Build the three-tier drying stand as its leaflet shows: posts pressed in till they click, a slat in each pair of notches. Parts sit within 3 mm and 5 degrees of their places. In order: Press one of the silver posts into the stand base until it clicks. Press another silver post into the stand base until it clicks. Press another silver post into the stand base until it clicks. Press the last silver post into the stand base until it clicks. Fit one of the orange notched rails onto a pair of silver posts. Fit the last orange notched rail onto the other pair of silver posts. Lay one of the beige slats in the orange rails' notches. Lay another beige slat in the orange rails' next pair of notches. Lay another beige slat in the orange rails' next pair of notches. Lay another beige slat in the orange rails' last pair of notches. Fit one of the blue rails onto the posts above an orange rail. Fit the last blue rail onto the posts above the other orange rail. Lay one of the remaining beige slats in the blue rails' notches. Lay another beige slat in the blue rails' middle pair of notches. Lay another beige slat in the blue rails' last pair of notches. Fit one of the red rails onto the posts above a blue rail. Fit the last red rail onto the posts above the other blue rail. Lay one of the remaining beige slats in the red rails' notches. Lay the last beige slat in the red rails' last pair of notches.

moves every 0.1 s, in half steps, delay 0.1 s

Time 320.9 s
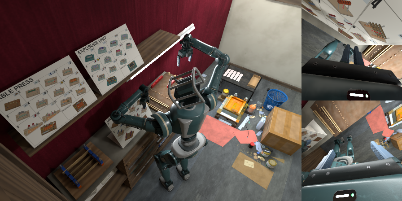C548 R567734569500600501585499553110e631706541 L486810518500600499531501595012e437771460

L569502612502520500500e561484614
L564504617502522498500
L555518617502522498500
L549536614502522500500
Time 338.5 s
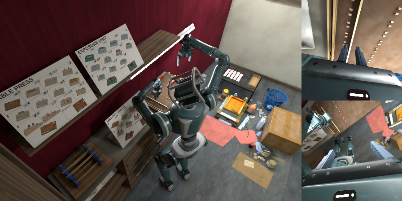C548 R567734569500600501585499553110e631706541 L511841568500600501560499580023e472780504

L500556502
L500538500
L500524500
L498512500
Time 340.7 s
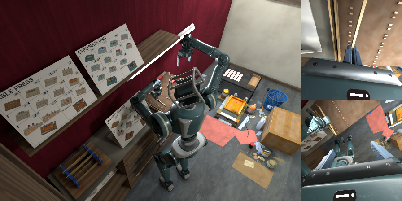C548 R567734569500600501585500553110e631706541 L510836563500600501576500565004e468779502

L489454457500560500500
L488454453498560500500
L488452453498558500500
L490454453498558500500
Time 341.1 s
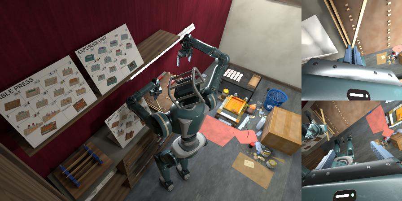C548 R567734569500600501585500553110e631706541 L508826554500600501596500527004e461774497

L488454455498560500500
L486456452498560500500
L478458445500560498500
L468464435498556500500
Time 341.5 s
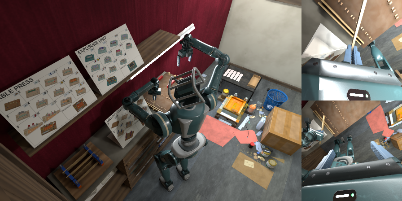C548 R567734569500600501585500553110e631706541 L505817544500600501599501484004e454769491

L450470419498540500500
L434478402498522500500e436490401
L421488390e435494379
L415494387498502500500e442500363
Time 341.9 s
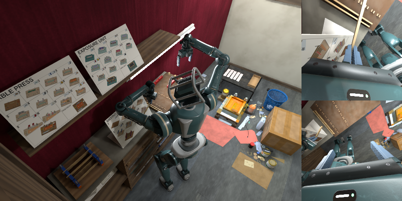C548 R567734569500600500585500553110e631706541 L494811526500600501591501459004e443766476

L412498386e454504348
L412502386e471506343
L413502388e488506335
L411502388e507502331
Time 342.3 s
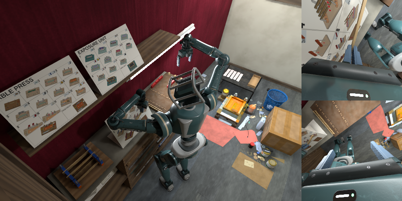C548 R567734569500600501585500553110e631707541 L476810502500600501591501459004e434767445

L411500388
L411500388
L411500388498500498500
L410502386500502498500
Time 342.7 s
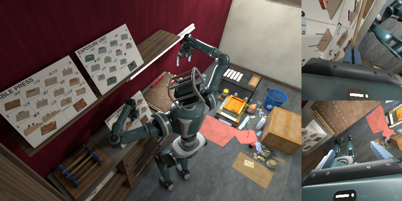C548 R567734569500600501585500553110e631706541 L457810478500600500591500459004e438767410

L411502388500504500500
L411500388498506502500e579500401
L409500390498508500500e570506426
L408502393500508500500e562506444
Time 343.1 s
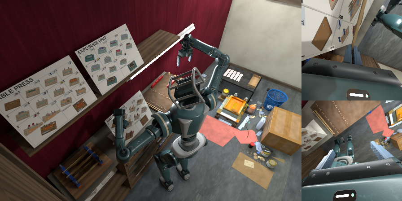C548 R567734569500600501585500553110e631707541 L439810454500600500589500455004e455766384

L404504396500508500500e547502461
L400506396498510502500e530502477
L399514401498510500500
L398524405498510500500
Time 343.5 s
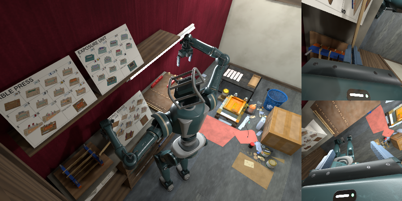C548 R567734569500600501585500553110e631707541 L419811432500600501586500449004e466767375

L396534405500510502500
L397540407500510502500e482504512
L399542407498510502500e468508523
L399540409498510502500e460508531
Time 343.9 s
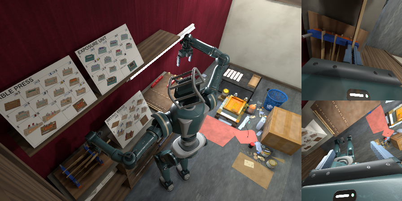C548 R567734569500600501585500553110e631706541 L398818412501600501582500443004e465767376

L407534418498510502500
L422526431498510502500
L445520450
L465518471
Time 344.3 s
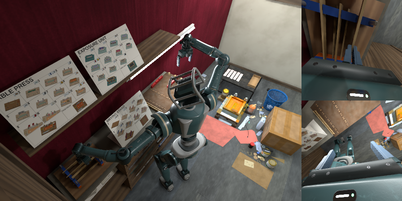C548 R567734569500600501585500553110e631707541 L381825395500600501577500437004e456768383

L481510488
L493504497
hold
hold
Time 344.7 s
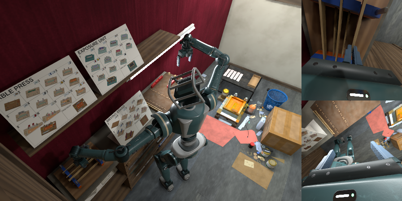C548 R567734569500600501585500553110e631707541 L378827392500600500577500437004e453768387

hold
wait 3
L500512500
L500522500
L500526500
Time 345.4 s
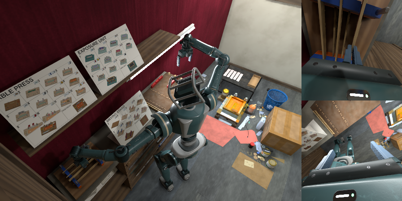C548 R567734569500600501585499553110e631707541 L378828392500600500577500437004e453768387

L500522500498500500500
L500522500
L500522500
L500522500
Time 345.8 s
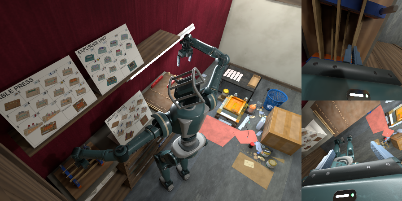C548 R567734569500600501585500553110e631707541 L378833392500600499577500437004e452768387

L500522500
L500512500
hold
hold
